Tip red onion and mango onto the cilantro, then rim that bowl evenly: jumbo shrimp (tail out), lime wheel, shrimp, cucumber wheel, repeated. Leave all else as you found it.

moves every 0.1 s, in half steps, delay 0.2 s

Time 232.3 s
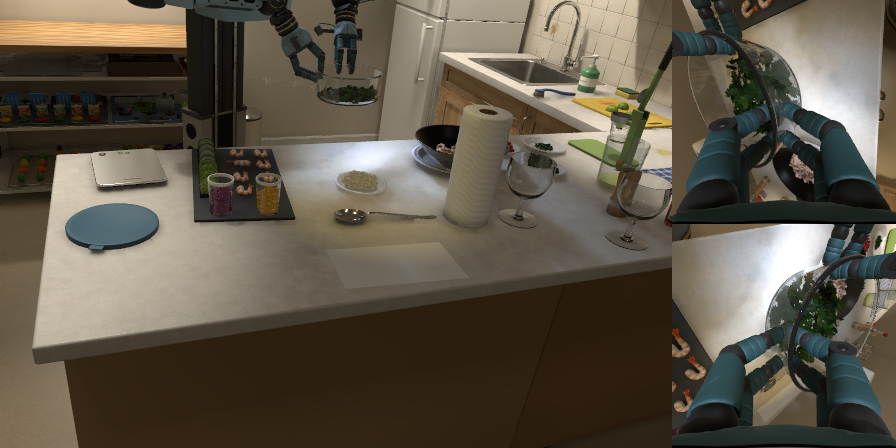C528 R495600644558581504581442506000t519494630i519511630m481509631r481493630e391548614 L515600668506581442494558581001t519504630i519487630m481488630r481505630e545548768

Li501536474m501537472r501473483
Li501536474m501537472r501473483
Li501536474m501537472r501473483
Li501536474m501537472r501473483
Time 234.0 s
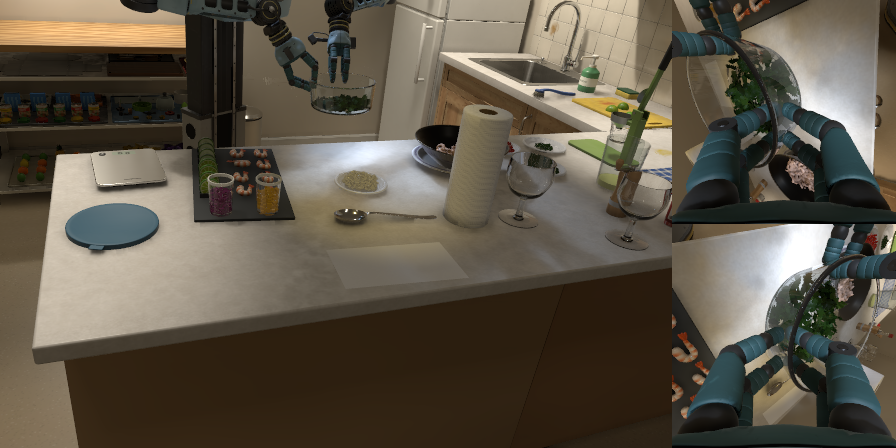C528 R489610645558581504581442506000t518494630i519511630m481509631r481493630e386552615 L509610669507582443495558582001t519504630i519487630m481488630r481505630e544555765

R447594512 L446594514i501536474m501537472r501474484
R449594513 L449592513i501536474m501537472r501474484
R454592511 L454590511i501536474m501537472r501474484
R463588511 L463586511i501536473m501537471r501473483
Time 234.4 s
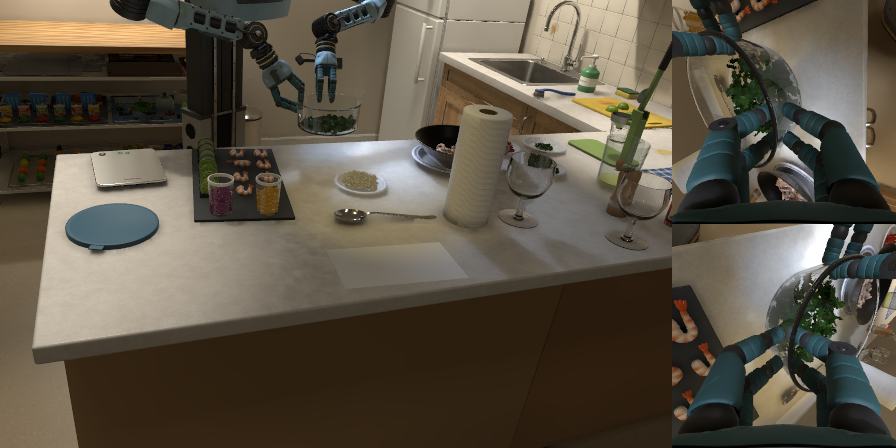C528 R480626646558581504581441506000t518494630i519511630m481509631r481493630e381557618 L501627670507582443495558581001t519504630i519487630m481488630r481505630e541566761

R474580507 L475578510i501536474m501537472r501474484
R484566505e514524503 L485566508i501536474m501537472r501473484e481534497
R491552505 L493550505i501536473m501537471r501473483
R496536504 L497534505i501536473m501537471r501473483
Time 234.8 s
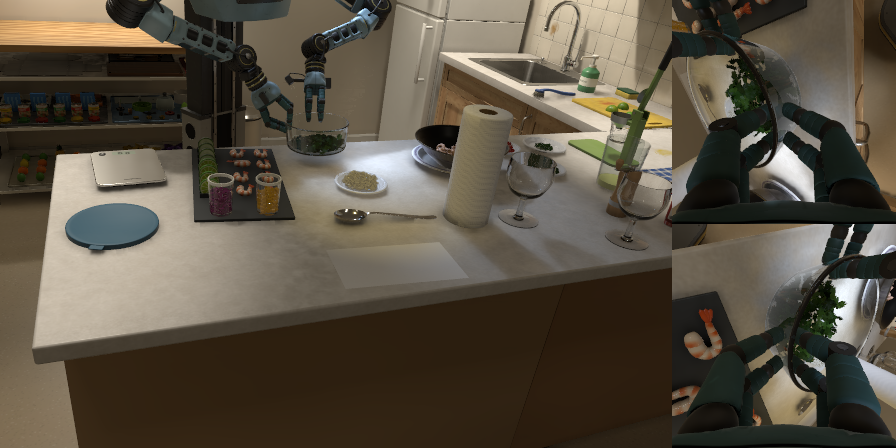C528 R475642647558581505581441506000t518494630i519511630m481509631r481493630e380562619 L495642671507582443495558582001t519504630i519487630m481488630r481505630e536574759

R498524504 L498522504i501536473m501537471r501473483
R498516504 L500516504i501536473m501537471r501473483
R499510502 L498510504i501536473m501537471r501473483
Li501536473m501537471r501473483
